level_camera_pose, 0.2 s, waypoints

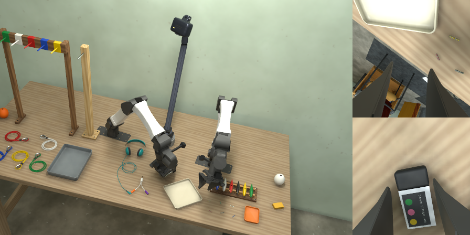R 108 1463 1387, 17 97 19, 71 1 -70, 54. L 264 1398 1202, -22 86 -46, 94 31 13, 46. Camera 1502, 6 63 77, 100 -9 0
R527866597517597519571501430054 L566850550478586454594531513046

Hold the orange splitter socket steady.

R523861594521596518575495434054
